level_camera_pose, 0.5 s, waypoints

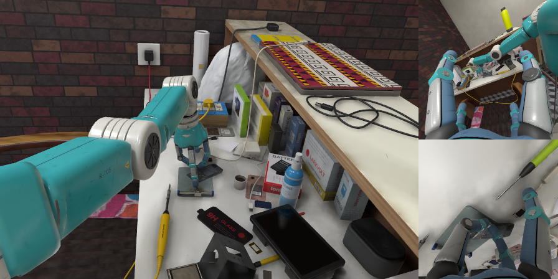R 1 510 728, 22 98 -1, 98 -22 0, 1, tips 0 -6 121, 77 0 121, 0 8 123, -78 0 120. L -566 202 393, 97 7 22, 23 -31 -92, 126, tips 0 73 123, 73 0 123, 0 -73 123, -73 0 123. Camera 528, 3 51 86, 100 -7 0
R500628432522598499598478500001t500500500i500500500m500500500r500500500 L359550348597507522523469408126t500500500i500500500m500500500r500500500

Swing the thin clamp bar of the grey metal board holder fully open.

R499628432525597500597475505000t500524481i499500500m500464465r503500501
